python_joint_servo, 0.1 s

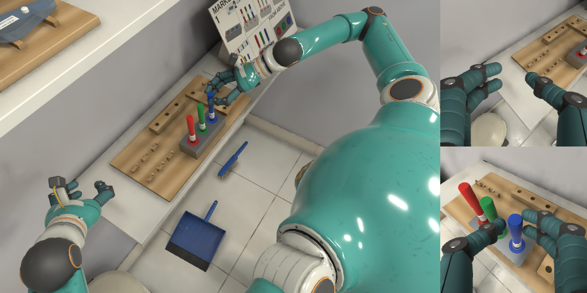R joints 89 73 -54 132 -123 47 -49, 514 -39 154, 53 64 -55, 77 -64 -1, 19, tips 0 -18 145, 12 18 147, -12 19 147. L joints -8 82 56 121 -77 56 -98, 474 372 223, 70 -43 -57, -54 -84 -2, 29, tips 0 24 145, 12 -23 146, -12 -22 146. Torso joints 379. Base. Camera 64 391 790, 40 -41 -82, -73 -69 -2
right.servo_j([1.547, 1.276, -0.936, 2.302, -2.141, 0.816, -0.848])
right.gripper.move(0.019)
right.move_thumb(0.000, -0.018, 0.145)
right.move_index(0.012, 0.018, 0.147)
right.move_middle(-0.012, 0.019, 0.147)
left.servo_j([-0.143, 1.440, 0.976, 2.120, -1.336, 0.975, -1.719])
left.gripper.move(0.029)
left.move_thumb(0.000, 0.024, 0.145)
left.move_index(0.012, -0.023, 0.146)
left.move_middle(-0.012, -0.022, 0.146)
torso.move(0.379)
base.move(0.000, 0.000, 0.000)

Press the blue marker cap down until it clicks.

right.servo_j([1.571, 1.282, -0.925, 2.301, -2.104, 0.828, -0.855])
right.gripper.move(0.024)
right.move_thumb(0.000, -0.020, 0.145)
right.move_index(0.012, 0.021, 0.147)
right.move_middle(-0.012, 0.021, 0.147)
